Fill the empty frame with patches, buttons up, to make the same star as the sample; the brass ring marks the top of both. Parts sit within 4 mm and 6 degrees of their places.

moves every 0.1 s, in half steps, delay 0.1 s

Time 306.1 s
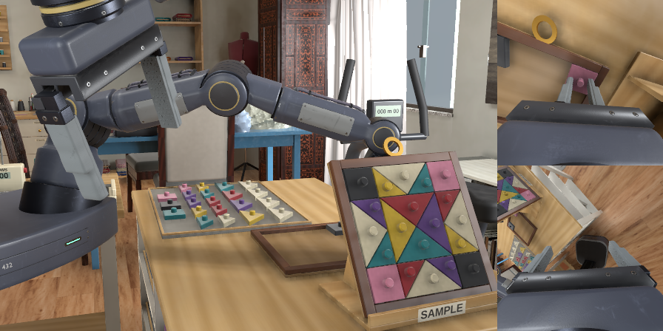C512 R475524365518592534460539417110e397475386 L564596504500600500553500415028e488514508

L499492502
L499470502
L496446502
L486448509
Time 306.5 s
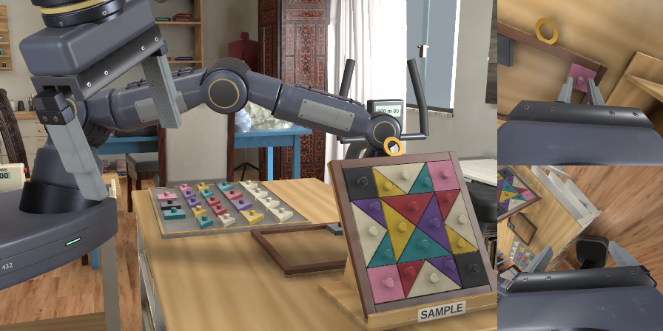C512 R475524365518592534460539417110e397475386 L564592504500600500553500415028e488512508

L470462523
L448476539e471426498
L430486553e465418504
L418494563e462420514
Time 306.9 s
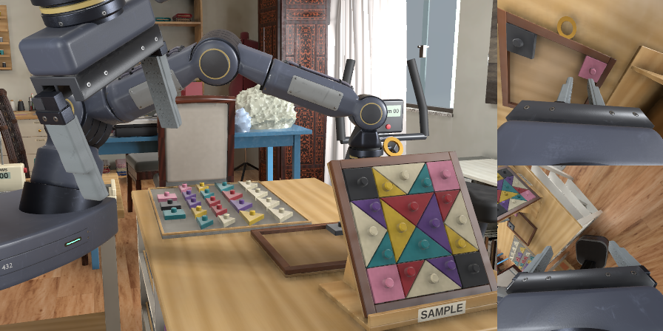C512 R475524365518592534460539417110e397476386 L556585510500600500553500415028e484499508

L411498568500498500500e460426523
L408500569e461434528
L410498570e463442532
L410498570e464450535
